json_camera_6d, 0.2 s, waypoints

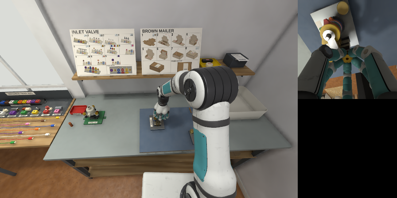R 89 134 875, 0 71 70, 37 65 -66, 16, tips 0 -16 146, 15 -5 146, 10 13 146, -9 13 147, -16 -3 146. Base. Camera 857, 0 -71 -71
{"arm": {"position": [0.089, 0.134, 0.875], "rotation": [0.928, -0.261, 0.267, 0.373, 0.651, -0.661], "gripper": 0.016, "thumb": [0.000, -0.016, 0.146], "index": [0.015, -0.005, 0.146], "middle": [0.010, 0.013, 0.146], "ring": [-0.009, 0.013, 0.147], "little": [-0.016, -0.003, 0.146]}, "base": [0.000, 0.000, 0.000]}

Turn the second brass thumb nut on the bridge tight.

{"arm": {"position": [0.089, 0.134, 0.875], "rotation": [0.927, -0.264, 0.265, 0.374, 0.650, -0.662], "gripper": 0.003, "thumb": [0.000, -0.016, 0.146], "index": [0.015, -0.005, 0.146], "middle": [0.009, 0.013, 0.145], "ring": [-0.009, 0.012, 0.146], "little": [-0.016, -0.004, 0.146]}, "base": [0.000, 0.000, 0.000]}
